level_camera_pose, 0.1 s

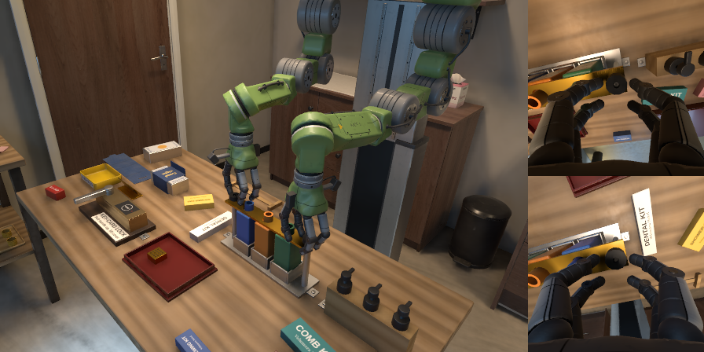R -48 527 890, 0 100 0, -52 0 85, 40, tips 19 -30 147, 18 26 146, -18 25 146, -18 -25 146. L 101 526 689, 0 100 0, 52 0 -85, 36, tips 19 26 147, 18 -26 146, -18 -26 147, -18 26 146. Base. Camera 1496, 1 47 88, 100 -3 0
R488632473500600500448500585040t500500500i500500500m500500500r500500500 L525632422500600500552500415036t500500500i500500500m500500500r500500500 B500500500

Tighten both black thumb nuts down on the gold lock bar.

R488631472500600500448500585040t500500501i500501500m500501500 L525630422500600500552500415040t500502500i500498500m500498500r500501500
